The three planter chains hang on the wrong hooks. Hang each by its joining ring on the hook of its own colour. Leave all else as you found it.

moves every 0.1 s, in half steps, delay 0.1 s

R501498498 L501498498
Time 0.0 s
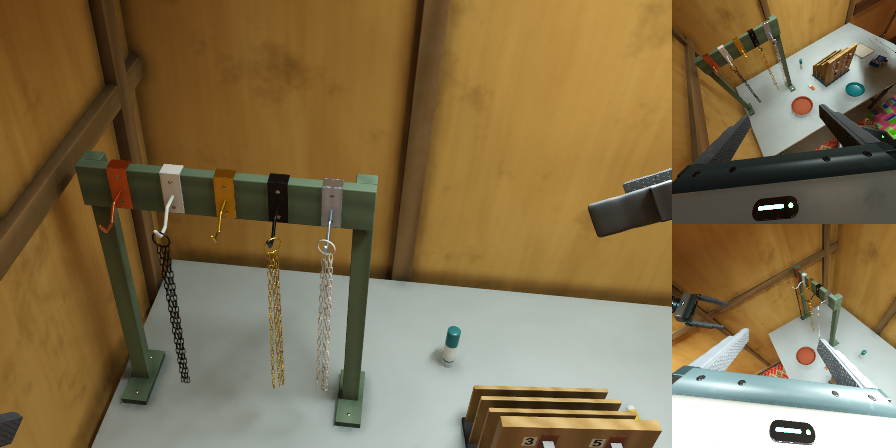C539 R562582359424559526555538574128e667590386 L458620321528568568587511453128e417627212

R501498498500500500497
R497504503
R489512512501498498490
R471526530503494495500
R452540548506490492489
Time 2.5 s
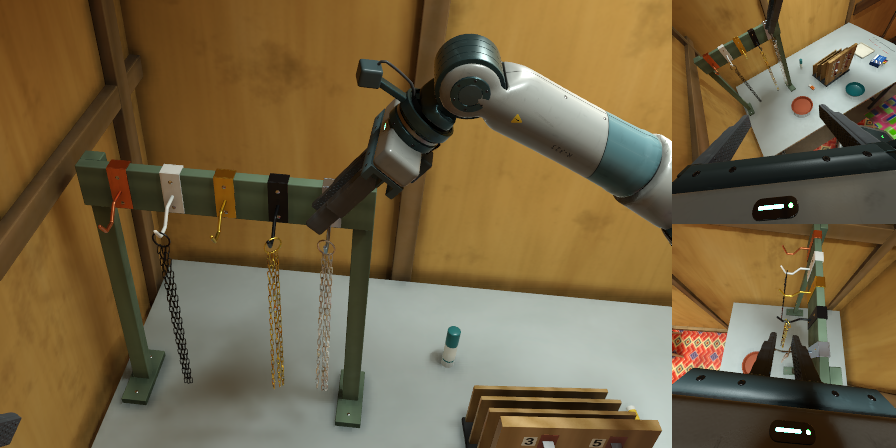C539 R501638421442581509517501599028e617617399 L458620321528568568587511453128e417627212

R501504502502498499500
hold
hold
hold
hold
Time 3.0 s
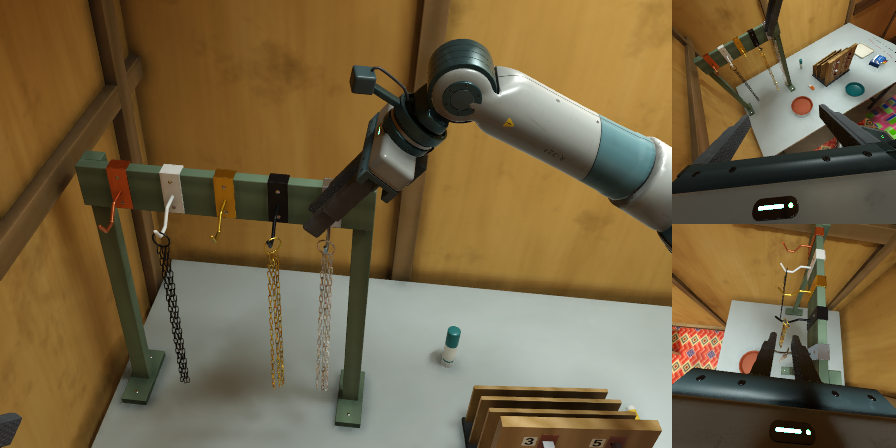C539 R500639421442581509516500599028e616618398 L458620321528568568587511453128e417627212

hold
R498504501
R492514502
R480532508
R468548512
R462556512501502502500
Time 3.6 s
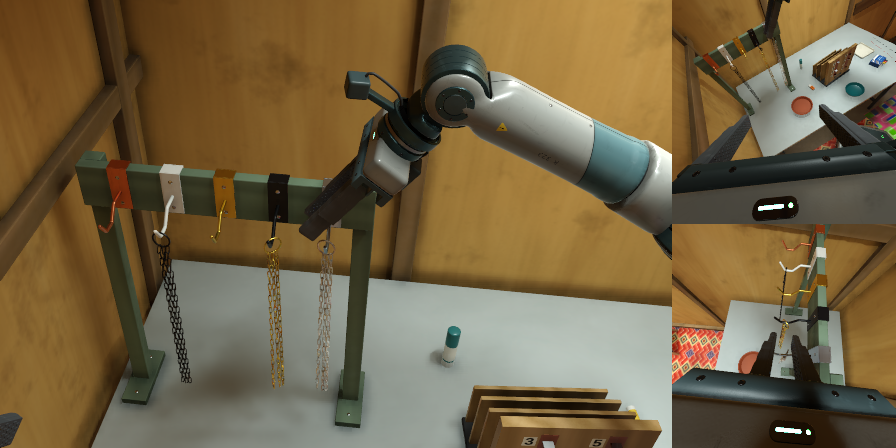C539 R499641422442581509516500599028e615619398 L458620321528568568587511453128e417627212

R461556510
R467548508
R472540504
R480532502500500500500
R485524500
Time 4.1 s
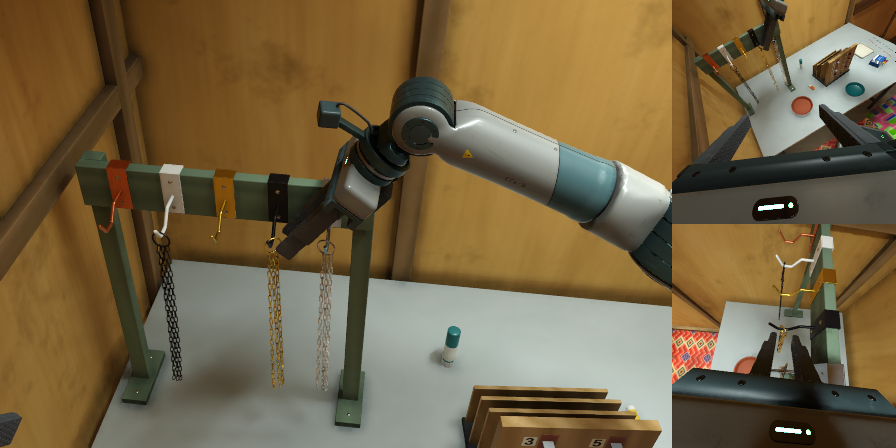C539 R491651424442581510516500599028e609624397 L458620321528568568587511453128e417627212

R492514500
hold
hold
R504498499501500502491
hold
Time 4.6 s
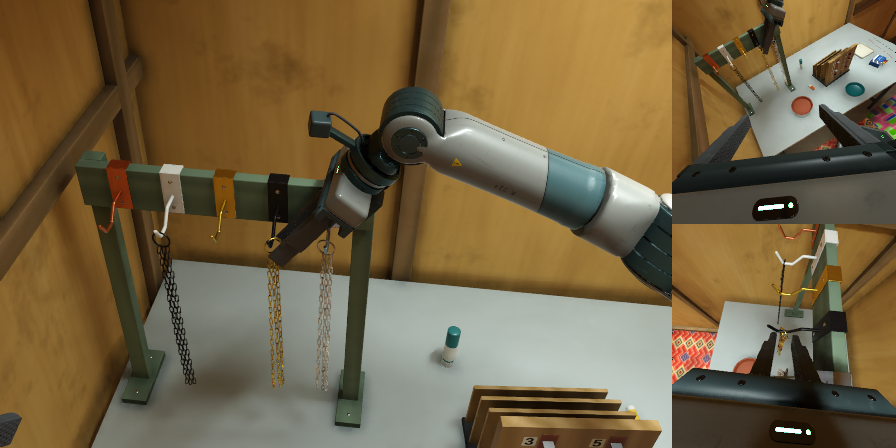C539 R489655424442581510516500599028e607626397 L458620321528568568587511453128e417627212

hold
R504496499500500500500
hold
R502498499500500500491
hold
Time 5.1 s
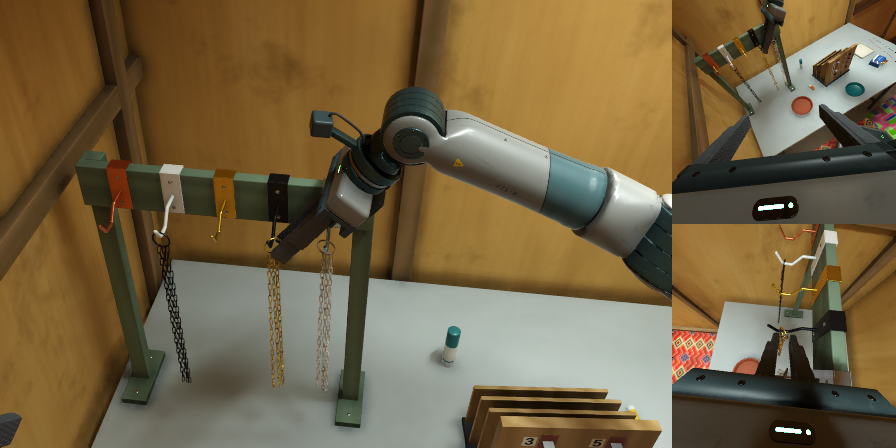C539 R489655424442581510516500599010e607626397 L458620321528568568587511453128e417627212

hold
hold
R503498497500500500490
hold
hold
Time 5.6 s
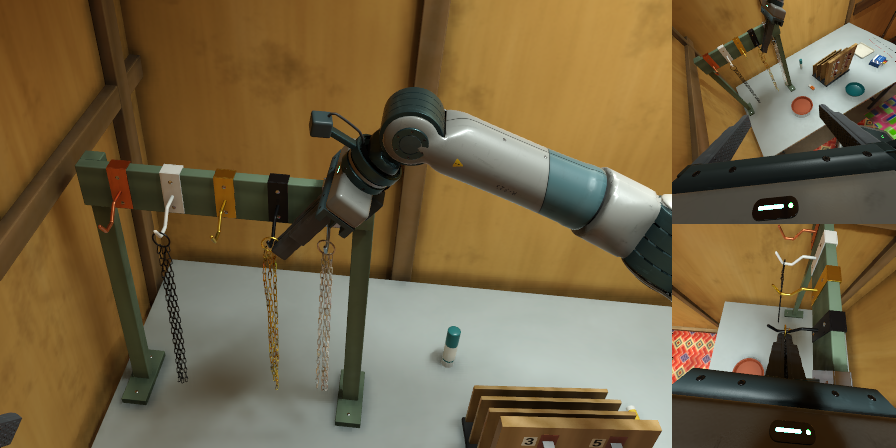C539 R489655424442581510516500599002e607626397 L458620321528568568587511453128e417627212

hold
hold
hold
hold
hold
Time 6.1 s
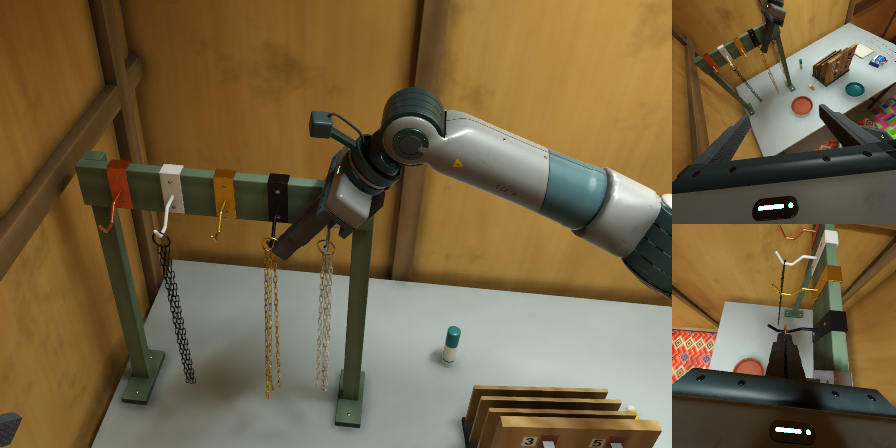C539 R489655424442581510516500599001e607626397 L458620321528568568587511453128e417627212

R506496498
hold
hold
hold
hold
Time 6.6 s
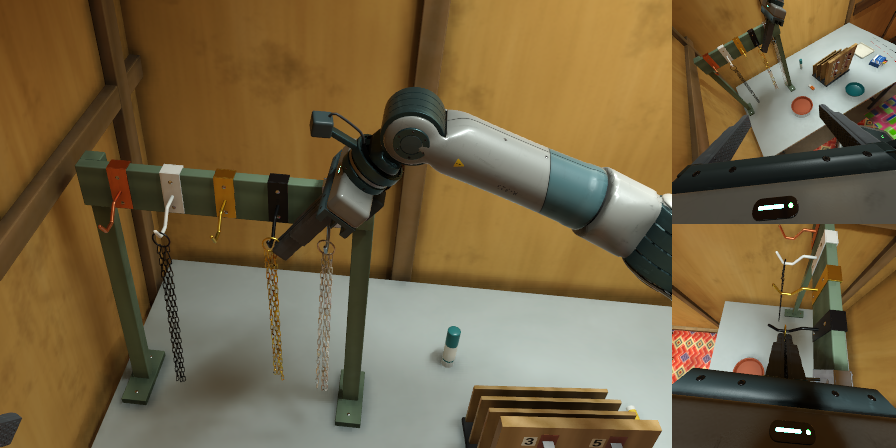C539 R489655424442581510516500599001e608626397 L458620321528568568587511453128e417627212

hold
hold
R502494493
R503492489
R503488482
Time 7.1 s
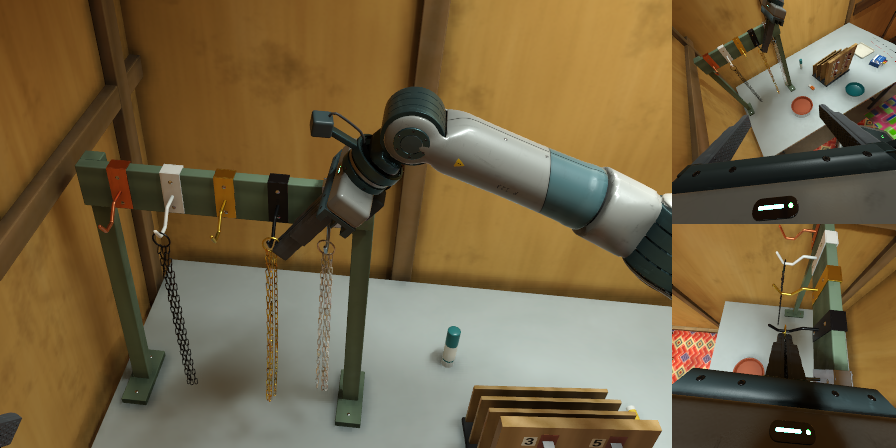C539 R489655424442581510516500599001e608626397 L458620321528568568587511453128e417627212

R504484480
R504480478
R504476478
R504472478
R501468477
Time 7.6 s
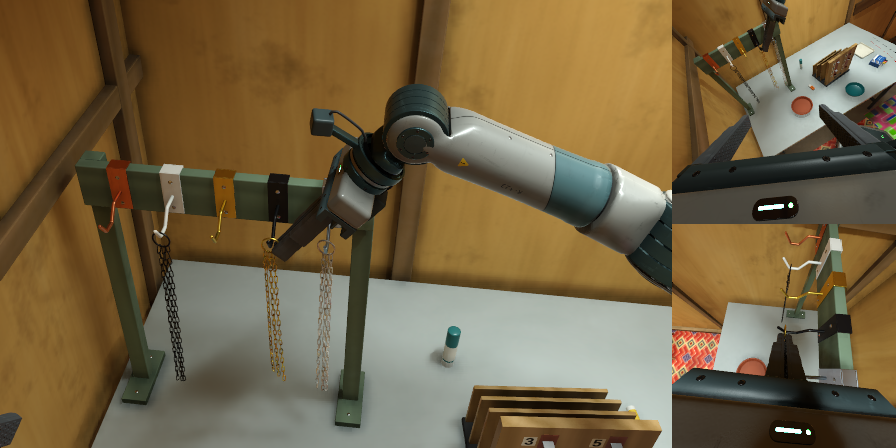C539 R489651420442581510517500599001e608624397 L458620321528568568587511453128e417627212

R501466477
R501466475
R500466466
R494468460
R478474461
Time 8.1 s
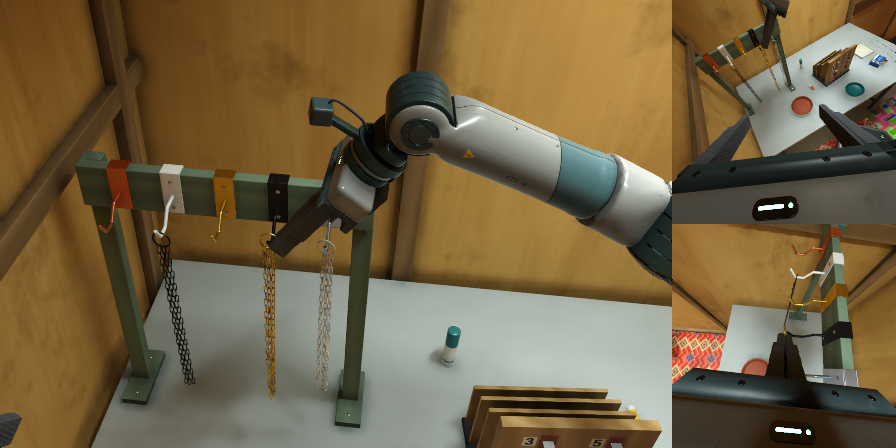C539 R489645415442581510517500599002e607621397 L458620321528568568587511453128e417627212

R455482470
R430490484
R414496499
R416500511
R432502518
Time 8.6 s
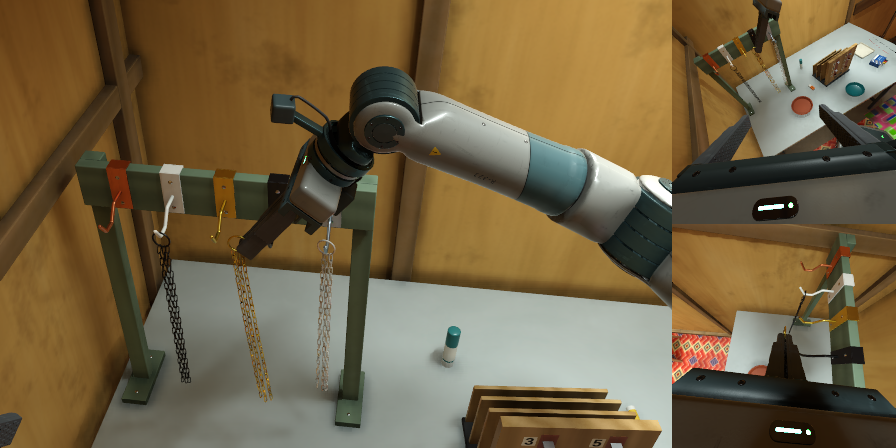C539 R477643411442581509516500599002e598619396 L458620321528568568587511453128e417627212

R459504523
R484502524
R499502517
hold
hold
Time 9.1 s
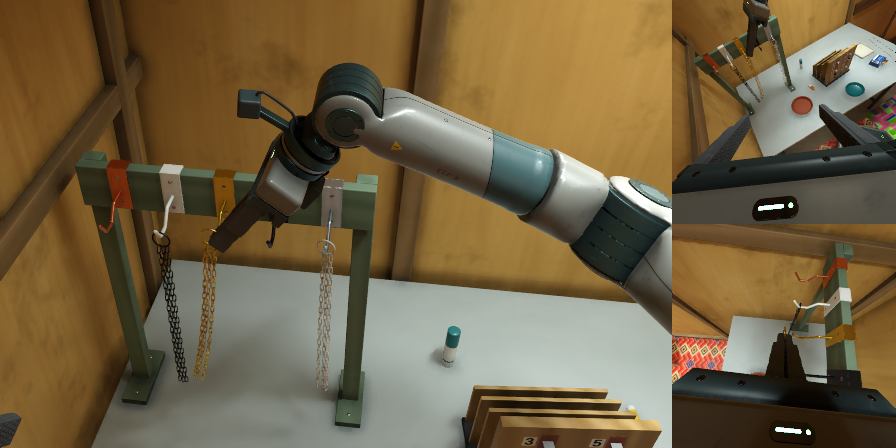C539 R470644415442581510516500599002e589617393 L458620321528568568587511453128e417626212

hold
hold
hold
hold
hold
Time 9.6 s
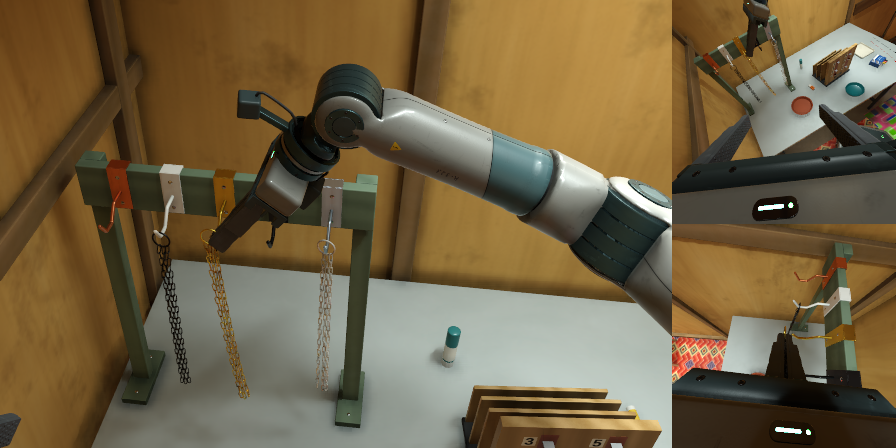C539 R470644415442581510516500599002e589618393 L458620321528568568587511453128e417627212

hold
hold
R504502505
R503506511
R505514517500498500500
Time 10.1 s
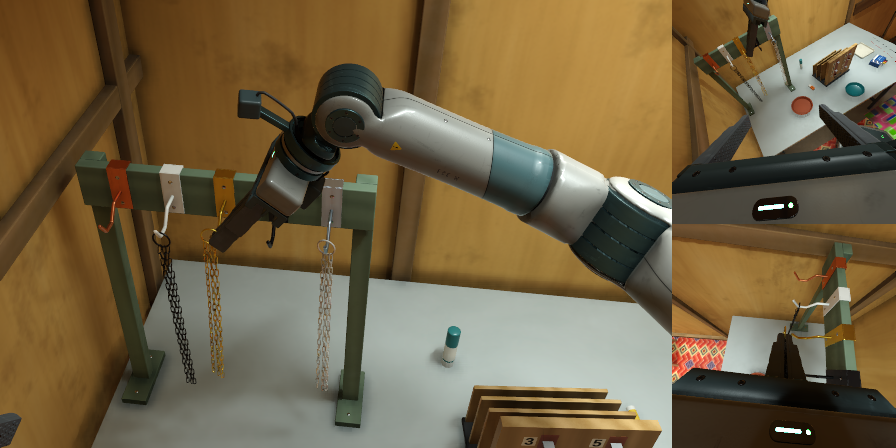C539 R470644416442581510516500599002e589618393 L458620321528568568587511453128e417627212

R506520521
R507524523
R507526523
R506526521
R506526521
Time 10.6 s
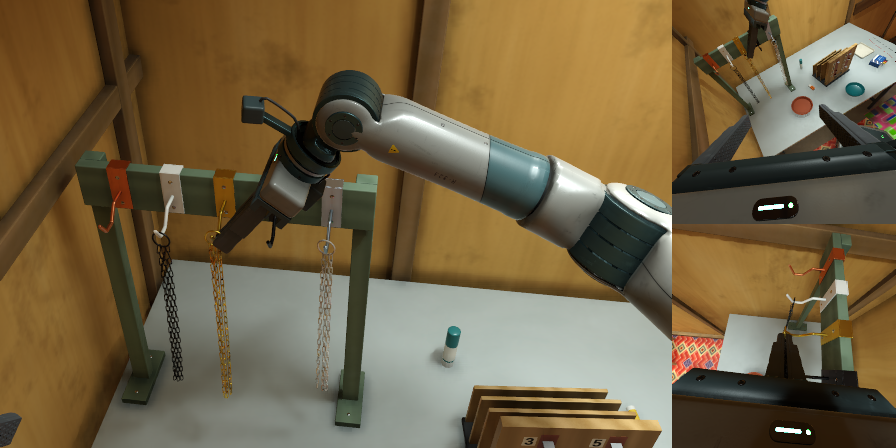C539 R471649420442581509515500599002e589620393 L458620321528568568587511453128e417627212

R504524520
R503522518
R501518516
R500514515
R501508510
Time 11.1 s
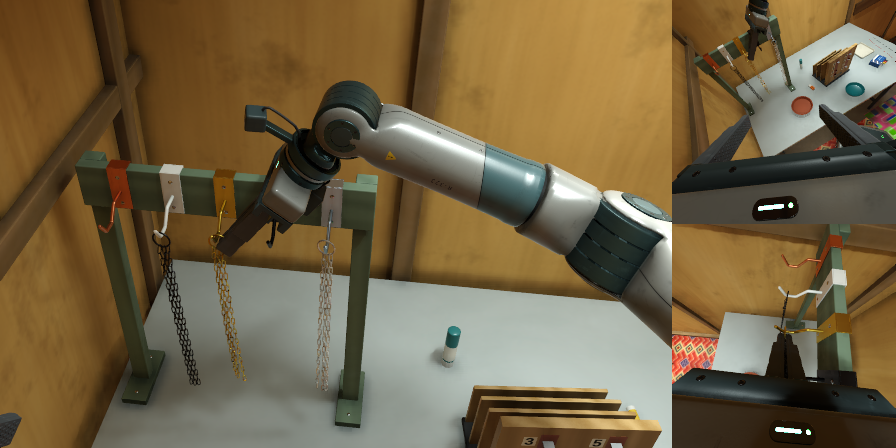C539 R471654424442581509515500599002e589622393 L458620321528568568587511453128e417627212

R502502506500500500526
hold
hold
R504498499
hold
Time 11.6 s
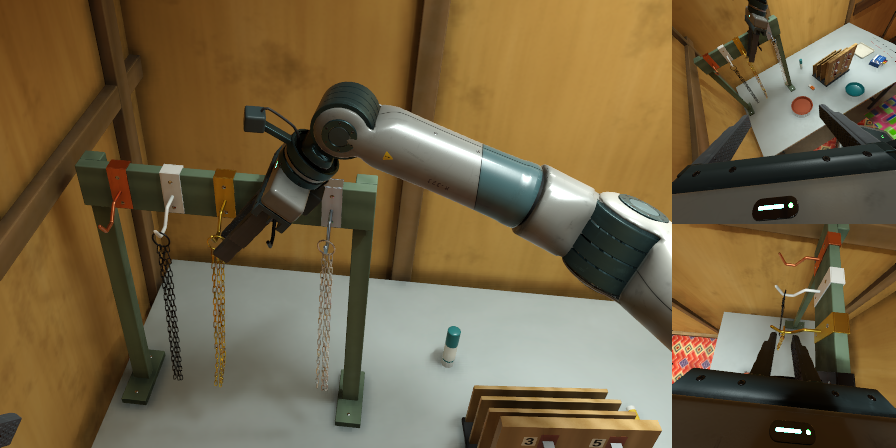C539 R470655425442581509515500599028e588622393 L458620321528568568587511453128e417627212

hold
hold
hold
R511488497
R520474496
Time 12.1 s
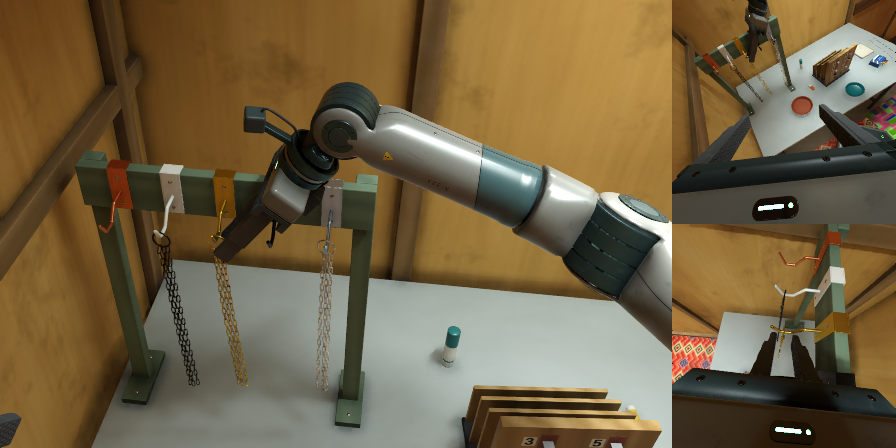C539 R470655425442581509515500599028e588622393 L458620321528568568587511453128e417627212

R538450493
R548432492
R538420493
R511420495
R467440502500502500500
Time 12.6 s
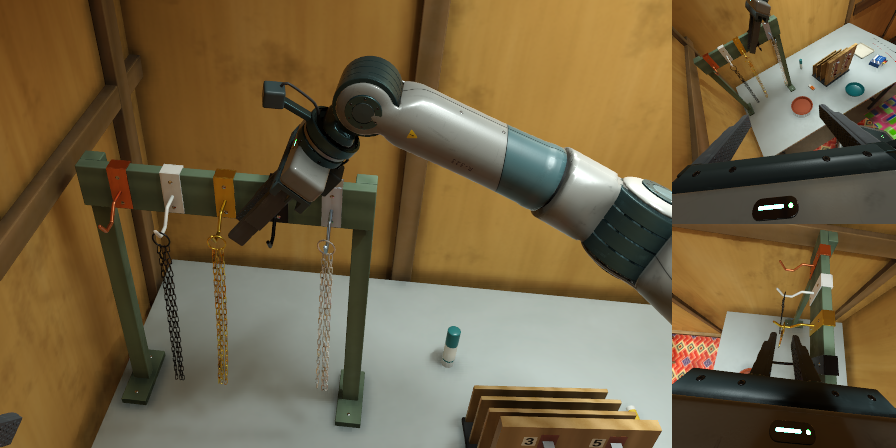C539 R476644424442581509516500599028e593618395 L458620321528568568587511452128e417627212

R431466506
R423488507
R437496505
R465498502
hold
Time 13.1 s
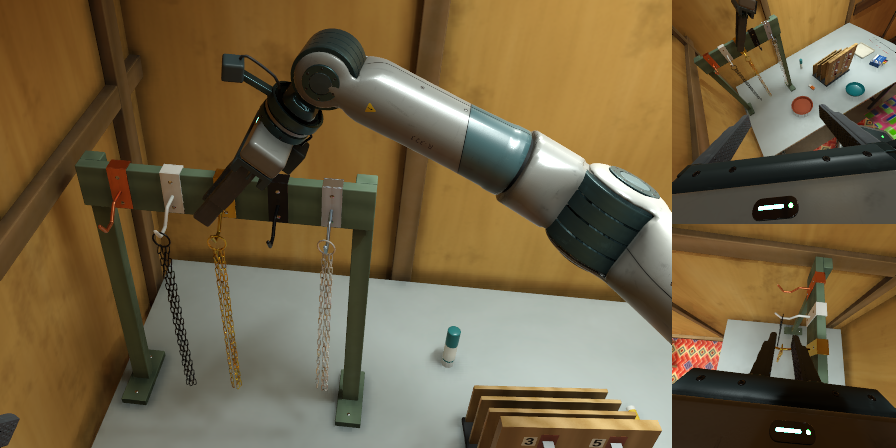C539 R464639425442581509516500599028e581611391 L457621321528568568587511453128e417627212

hold
hold
hold
hold
hold
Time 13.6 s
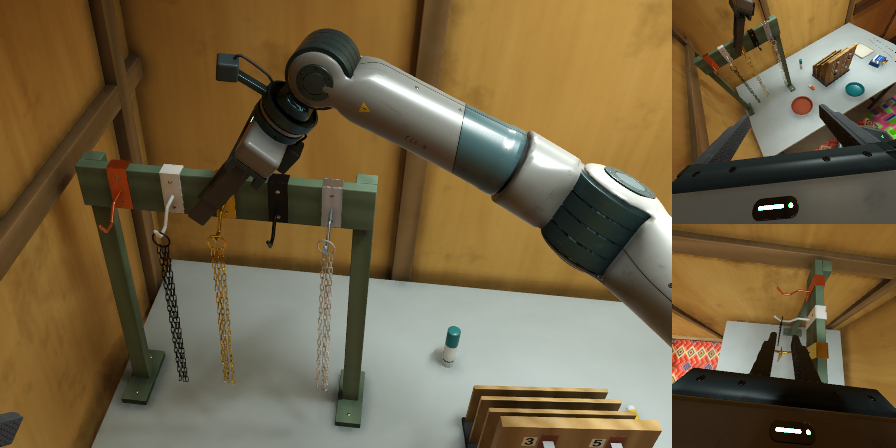C539 R464639426442581510516500599028e578611390 L458620321528568568587511452128e417627212

hold
hold
hold
hold
hold
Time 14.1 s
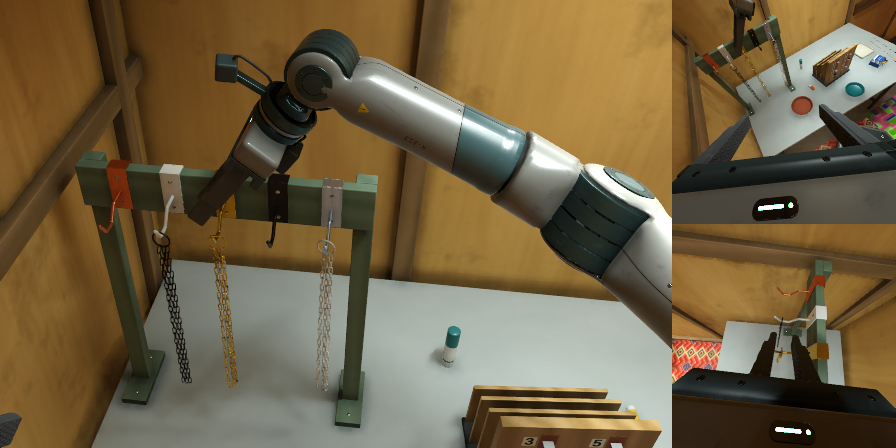C539 R463639426442581510516500599028e578611390 L458620321528568568587511453128e417627212

hold
R497504497
R491514497
R477532494
R467546493
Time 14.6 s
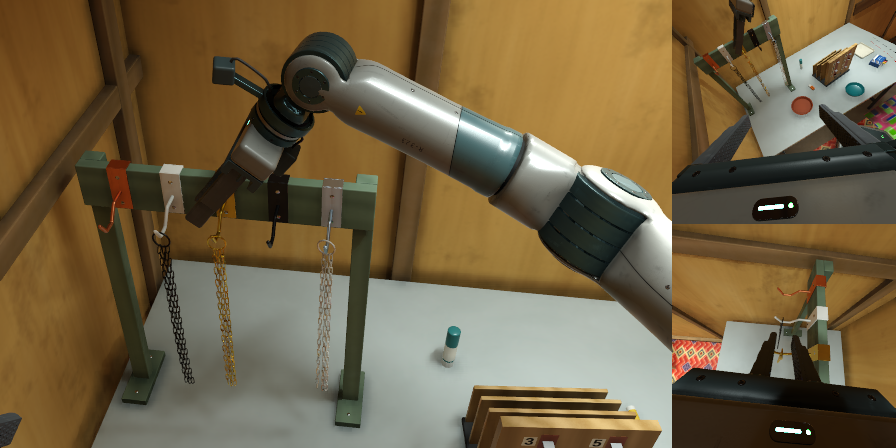C539 R463639425442581510516500599028e578611389 L458620321528568568587511453128e417627212

R461556495
R461556497
R466550500
R473540502
R480530502501498502500
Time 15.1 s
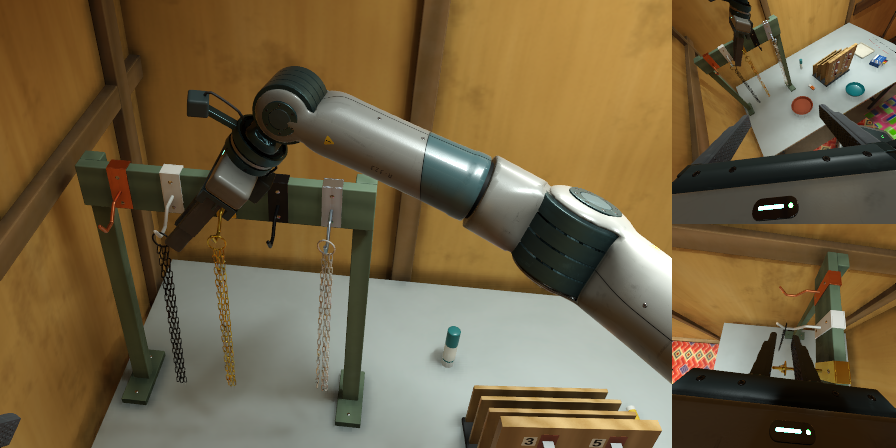C539 R455650425442581509516500599028e571615386 L458620321528568568587511453128e417627212

R485522500
R494514500
hold
hold
R504498499500502500491
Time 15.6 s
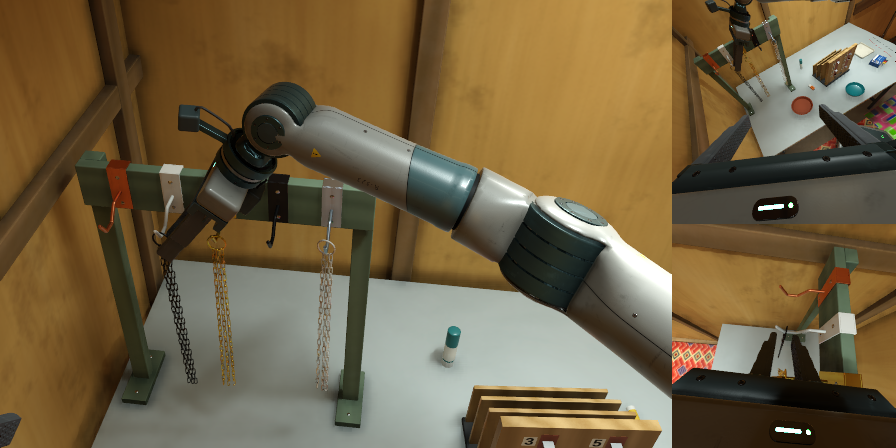C539 R451655425442581509515500599028e567617384 L458620321528568568587511453128e417626212

hold
hold
hold
hold
R503496497500500500491
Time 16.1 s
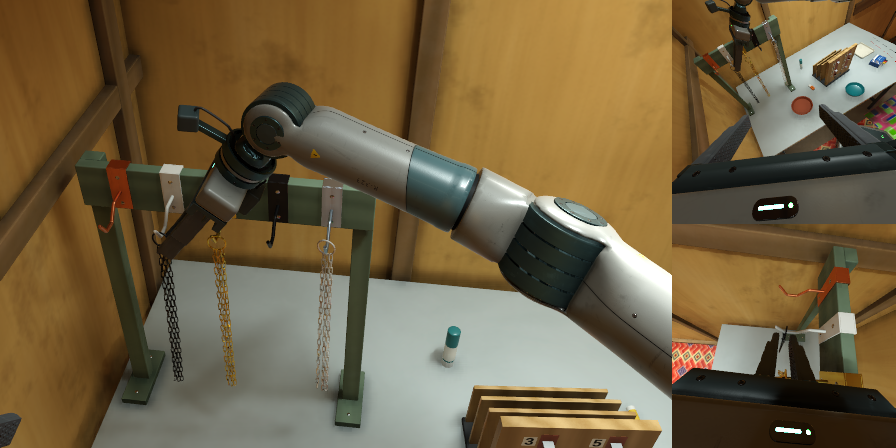C539 R451655425442581509516500599019e567617384 L458620321528568568587511453128e417627212

hold
hold
hold
R504498499500500500490
hold
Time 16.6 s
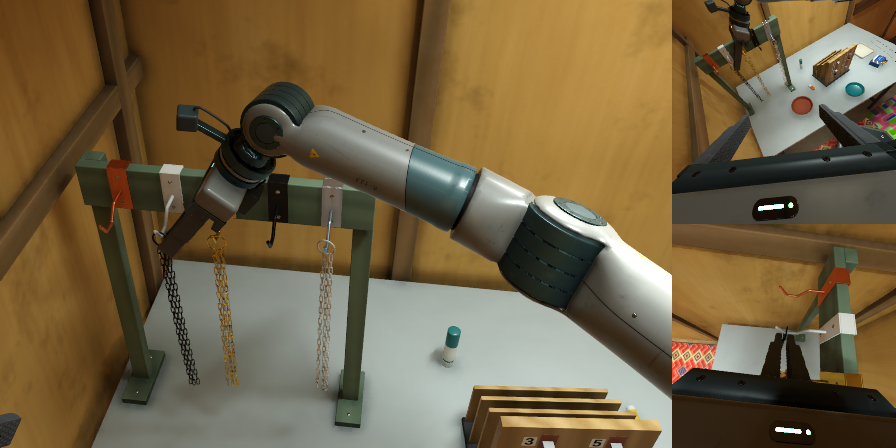C539 R451655425442581509516500599002e567617383 L458620321528568568587511453128e417627212

hold
hold
hold
hold
hold
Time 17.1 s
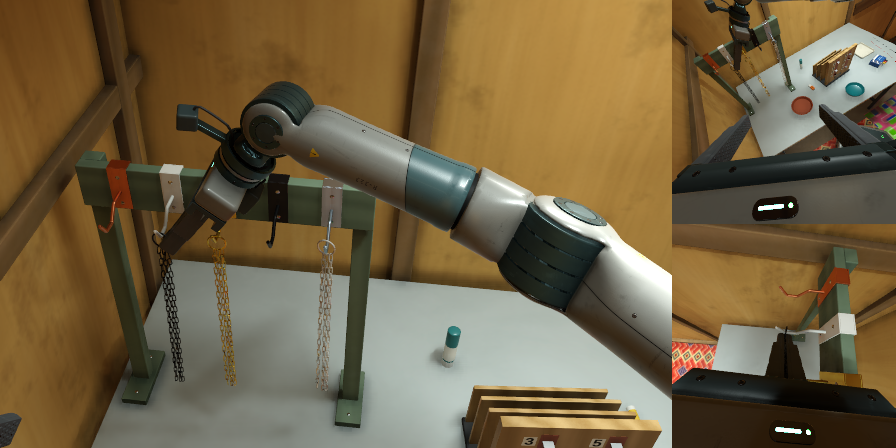C539 R451655425442581509516500599002e566617383 L458620321528568568587511453128e417627212

hold
hold
R508494498
R509488495
R510480491
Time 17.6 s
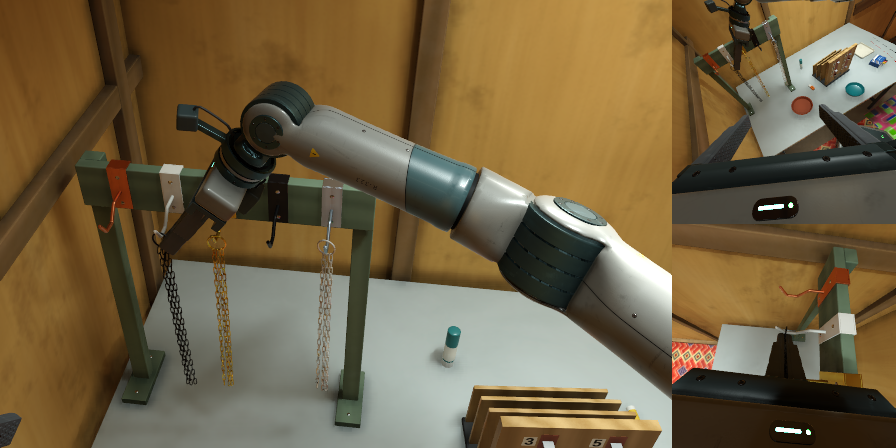C539 R451655425442581509516500599002e567617383 L458620321528568568587511453128e417627212

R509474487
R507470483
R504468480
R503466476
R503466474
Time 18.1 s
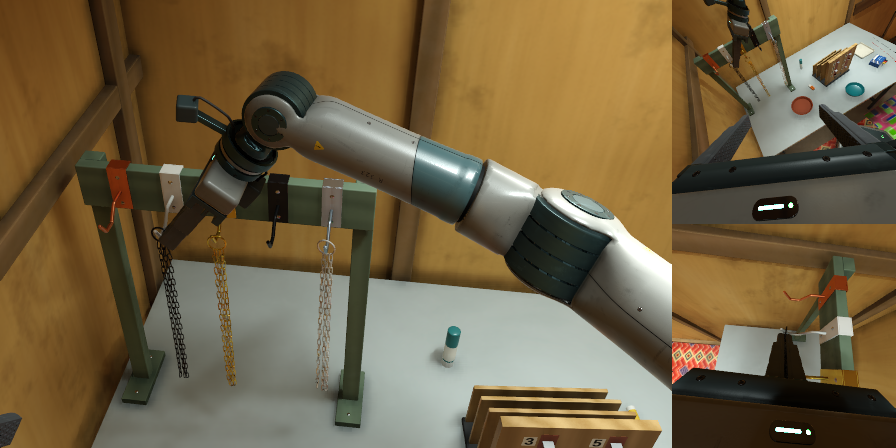C539 R452650423442581510516500599002e568615384 L458620321528568568587511453128e417626212

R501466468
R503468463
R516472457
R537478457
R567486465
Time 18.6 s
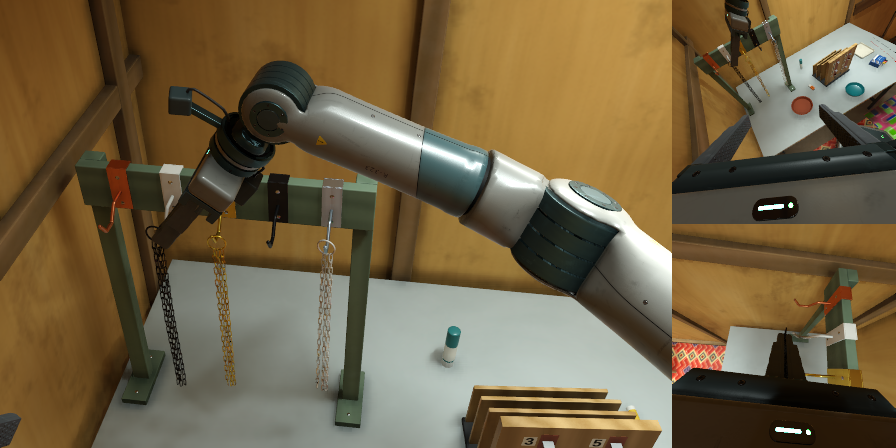C539 R452644416442581510516500599002e570613385 L458620321528568568587511453128e417627212

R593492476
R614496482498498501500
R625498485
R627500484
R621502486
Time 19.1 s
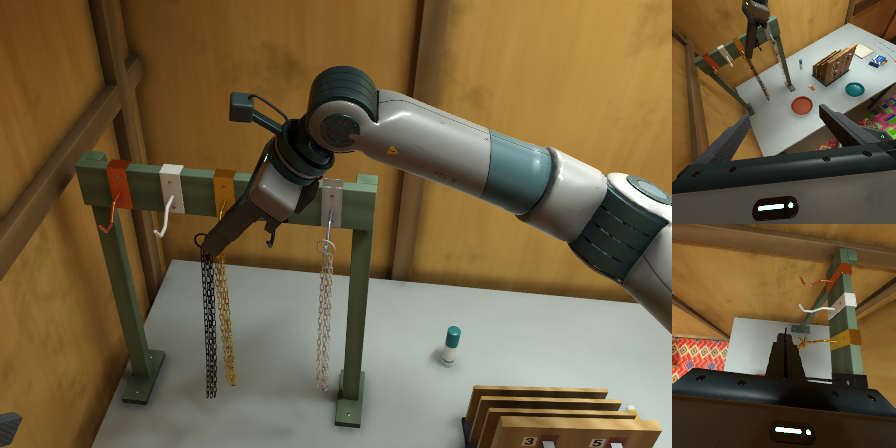C539 R471643412442580510516499599002e588616393 L458620321528568568587511452128e417627212

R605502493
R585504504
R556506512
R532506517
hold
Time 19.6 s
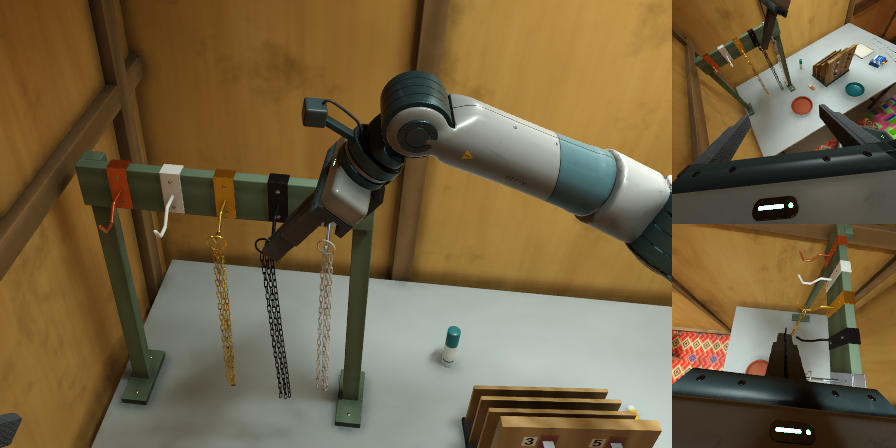C539 R488644412442581509516500599002e606619397 L458620321528568568587511453128e417627212

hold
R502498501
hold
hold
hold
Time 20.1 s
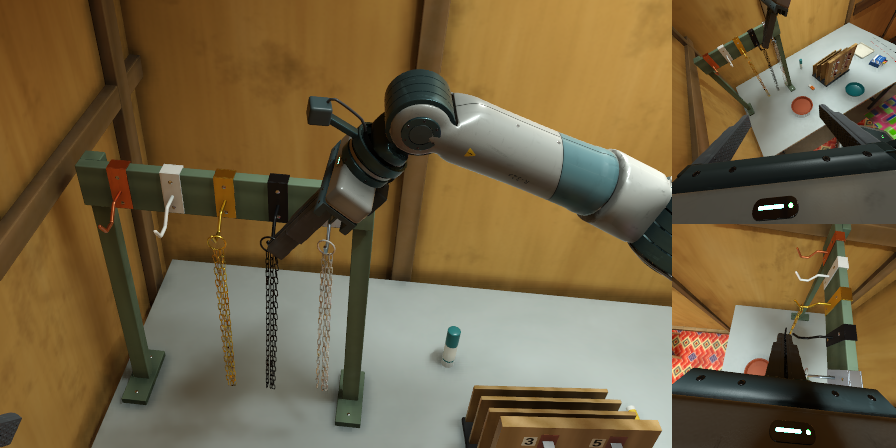C539 R489644413442581509516500599002e607620398 L458620321528568568587511453128e417627212

hold
hold
hold
hold
hold
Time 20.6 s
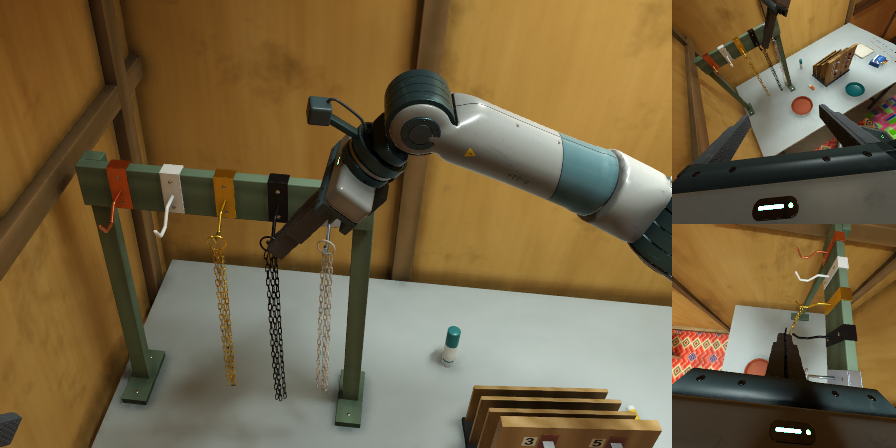C539 R489644413442581509516500599002e607620398 L458620321528568568587511453128e417627212

hold
hold
hold
hold
hold
